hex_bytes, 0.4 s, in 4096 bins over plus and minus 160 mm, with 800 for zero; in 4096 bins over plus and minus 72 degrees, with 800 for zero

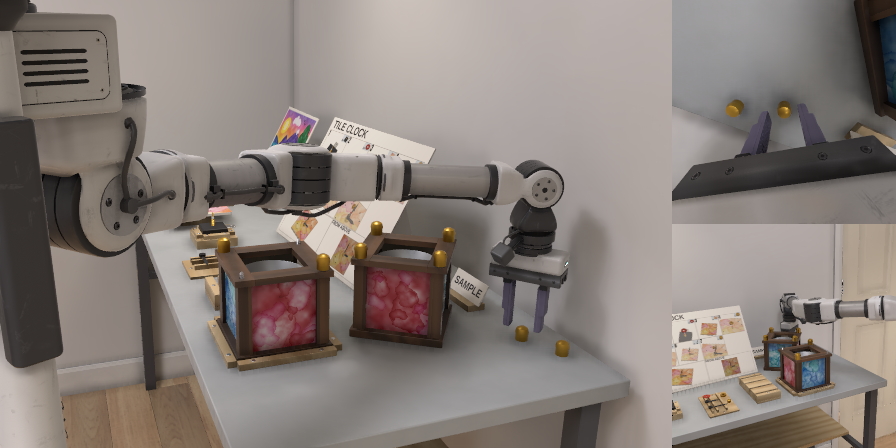R 307 471 1040, 0 100 0, -86 0 51, 38. Base. Camera 504, 0 29 96, 100 -1 0

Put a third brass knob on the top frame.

8078028BB800800800FF3800800800
